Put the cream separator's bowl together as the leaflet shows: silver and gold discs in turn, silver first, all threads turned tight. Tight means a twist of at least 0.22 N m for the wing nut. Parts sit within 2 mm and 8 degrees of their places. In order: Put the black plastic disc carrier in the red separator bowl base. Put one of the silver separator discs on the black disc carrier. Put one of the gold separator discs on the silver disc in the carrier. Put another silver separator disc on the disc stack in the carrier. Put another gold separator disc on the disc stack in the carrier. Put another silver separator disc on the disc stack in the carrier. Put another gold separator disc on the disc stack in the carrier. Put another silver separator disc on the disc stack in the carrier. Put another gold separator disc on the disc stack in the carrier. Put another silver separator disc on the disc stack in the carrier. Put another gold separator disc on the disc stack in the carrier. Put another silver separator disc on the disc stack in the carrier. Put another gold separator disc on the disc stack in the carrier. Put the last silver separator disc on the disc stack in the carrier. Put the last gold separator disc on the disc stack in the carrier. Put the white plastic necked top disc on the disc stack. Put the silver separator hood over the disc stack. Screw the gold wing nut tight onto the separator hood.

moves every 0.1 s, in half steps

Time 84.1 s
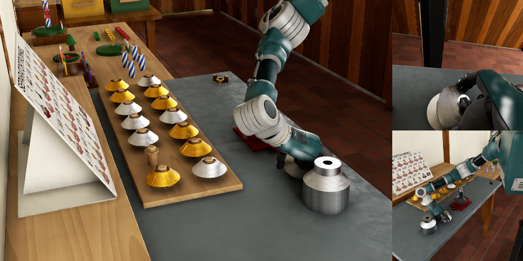C525 R559652516506591541600496494081t515499625i524594626m506594626r490540565l479539559e554582566

Rt500503500i500497500m500496500r500500501l500500501
Rt500504500i500498500
Rt500502501i500499500m500498500r500500499l500500499
Rt500502500r500500498
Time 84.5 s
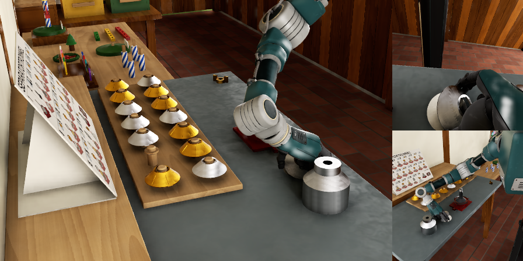C525 R559652516506591541600496494074t515502625i524591626m506590626r490540566l479539559e554582566

Rl500501498
Rr500501498
Rr500501498
Ri500499500l501500499
Rt500502500m500499500
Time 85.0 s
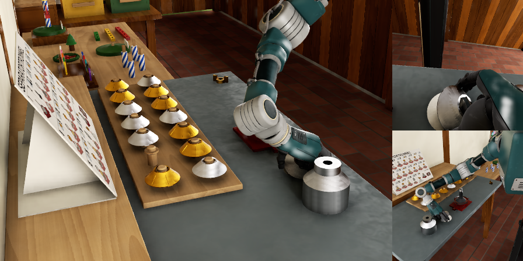C525 R559652516506591541600496494073t515502625i524591626m506590626r490541563l479540557e554582566

hold
Rm500498500
R502498501498500501500
R502496501496500501500i500498500
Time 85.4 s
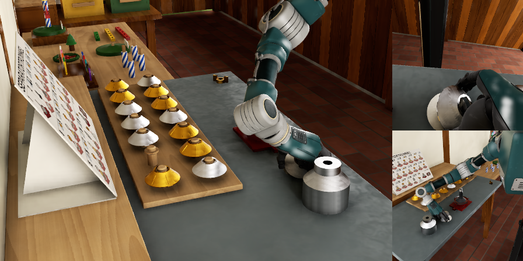C525 R559652516506591540600496494073t515502624i524591626m506589626r490541563l479540557e554582566

R503492503492500500500t500502500
R503488503485500500500
R502486506480500502500
R502486506473500502500
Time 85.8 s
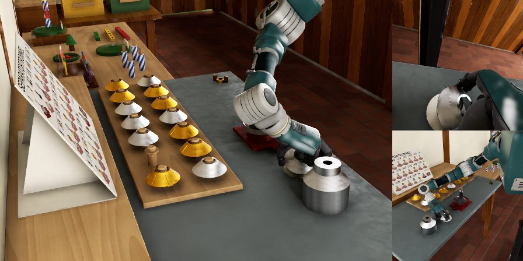C525 R560650516505596529600496495072t515502624i524591626m506588626r490541563l479540557e553582573

R502486508470500503500
R502484508467500502500
R502482508465500502500
R502484508465500502500
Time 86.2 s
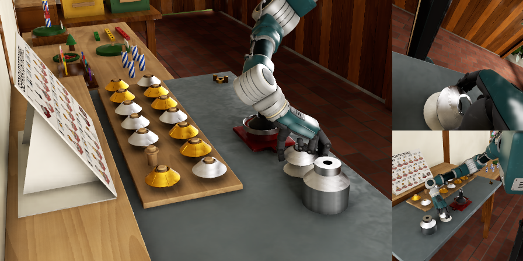C525 R559647517504600504600496496072t515503624i524591626m506588626r490541563l479540557e552580586

R504484507467500502500
R504486505471500502500
R502488506480498502500
R503490503487500500500
